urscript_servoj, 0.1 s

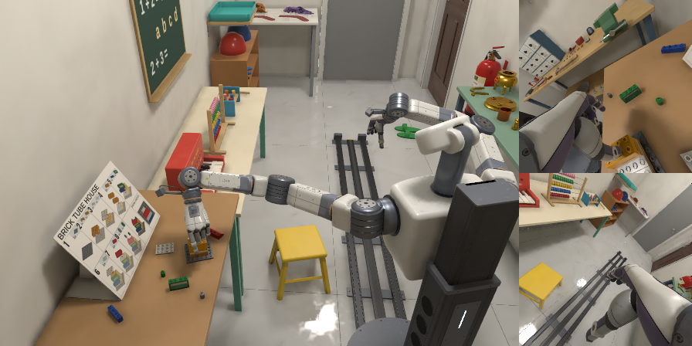R joints 100 22 -74 98 -114 99 -109, 564 -25 234, 0 0 -100, 100 0 0, 96, tips 15 -12 123, 21 106 124, 4 106 125, -13 107 122, -28 104 102. L joints 78 33 72 61 -110 -105 82, 243 745 100, -6 0 -100, 100 6 -6, 50, tips 15 -2 124, 15 -91 125, 6 -43 74, -10 -40 66, -22 -39 59. Torso joints 500. Base. Camera -811 693 1076, 82 -14 -56, -18 -98 -2
servoj([1.7538, 0.3841, -1.2849, 1.7134, -1.9832, 1.7208, -1.9062]) # right
rq_move(0) # right
set_thumb([0.015, -0.012, 0.123]) # right
set_index([0.021, 0.106, 0.124]) # right
set_middle([0.004, 0.106, 0.125]) # right
set_ring([-0.013, 0.107, 0.122]) # right
set_little([-0.028, 0.104, 0.102]) # right
servoj([1.3572, 0.5815, 1.2551, 1.0663, -1.9205, -1.8282, 1.4371]) # left
rq_move(122) # left
set_thumb([0.015, -0.002, 0.124]) # left
set_index([0.015, -0.091, 0.125]) # left
set_middle([0.006, -0.043, 0.074]) # left
set_ring([-0.010, -0.040, 0.066]) # left
set_little([-0.022, -0.039, 0.059]) # left
set_torso([0.500])
set_base([0.000, 0.000, 0.0000])

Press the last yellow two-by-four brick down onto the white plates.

servoj([1.3565, 0.5820, 1.2554, 1.0663, -1.9196, -1.8277, 1.4368]) # left
rq_move(123) # left
set_thumb([0.015, -0.003, 0.124]) # left
set_index([0.014, -0.092, 0.125]) # left
set_little([-0.021, -0.039, 0.058]) # left
